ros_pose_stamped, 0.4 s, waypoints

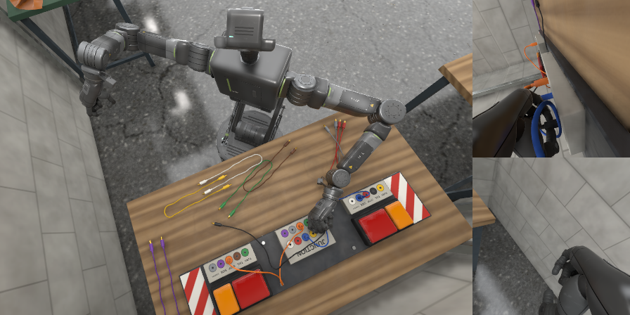R 420 -469 1042, 0 1 -100, 92 -39 0, 15, tips 17 26 106, 17 68 108, 6 43 74, -10 40 67, -22 39 60. L 519 498 886, 71 58 -41, -66 75 -9, 3, tips 15 -34 106, 19 -58 108, 7 -45 63, -10 -44 55, -23 -42 51. Base. Camera 620 211 1781, -27 -15 -95, -39 92 -4
right_pose: {position: {x: 0.4203, y: -0.4692, z: 1.0417}, orientation: {x: -0.833, y: -0.553, z: -0.002, w: 0.002}}
right_gripper: {position: 0.0149}
right_thumb: {thumb_x: 0.0174, thumb_y: 0.0259, thumb_z: 0.1060}
right_index: {index_x: 0.0173, index_y: 0.0683, index_z: 0.1079}
right_middle: {middle_x: 0.0064, middle_y: 0.0433, middle_z: 0.0743}
right_ring: {ring_x: -0.0101, ring_y: 0.0400, ring_z: 0.0666}
right_little: {little_x: -0.0216, little_y: 0.0392, little_z: 0.0596}
left_pose: {position: {x: 0.5192, y: 0.4984, z: 0.8862}, orientation: {x: -0.320, y: 0.775, z: 0.158, w: 0.522}}
left_gripper: {position: 0.0029}
left_thumb: {thumb_x: 0.0148, thumb_y: -0.0340, thumb_z: 0.1063}
left_index: {index_x: 0.0187, index_y: -0.0584, index_z: 0.1084}
left_middle: {middle_x: 0.0067, middle_y: -0.0453, middle_z: 0.0626}
left_ring: {ring_x: -0.0104, ring_y: -0.0436, ring_z: 0.0553}
left_little: {little_x: -0.0226, little_y: -0.0424, little_z: 0.0507}
base: {forward: 0.0000, left: 0.0000, turn_left: 0.000}

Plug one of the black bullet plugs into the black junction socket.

right_pose: {position: {x: 0.4213, y: -0.4686, z: 1.0416}, orientation: {x: -0.833, y: -0.553, z: -0.002, w: 0.002}}
right_gripper: {position: 0.0146}
right_thumb: {thumb_x: 0.0174, thumb_y: 0.0257, thumb_z: 0.1060}
right_index: {index_x: 0.0173, index_y: 0.0680, index_z: 0.1071}
right_middle: {middle_x: 0.0064, middle_y: 0.0432, middle_z: 0.0737}
right_ring: {ring_x: -0.0101, ring_y: 0.0401, ring_z: 0.0667}
right_little: {little_x: -0.0208, little_y: 0.0391, little_z: 0.0589}
left_pose: {position: {x: 0.5197, y: 0.4992, z: 0.8835}, orientation: {x: -0.320, y: 0.776, z: 0.159, w: 0.520}}
left_gripper: {position: 0.0163}
left_thumb: {thumb_x: 0.0167, thumb_y: -0.0227, thumb_z: 0.1065}
left_index: {index_x: 0.0172, index_y: -0.0693, index_z: 0.1077}
left_middle: {middle_x: 0.0067, middle_y: -0.0443, middle_z: 0.0676}
left_ring: {ring_x: -0.0094, ring_y: -0.0406, ring_z: 0.0583}
left_little: {little_x: -0.0226, little_y: -0.0414, little_z: 0.0537}
base: {forward: -0.0001, left: 0.0000, turn_left: 0.000}
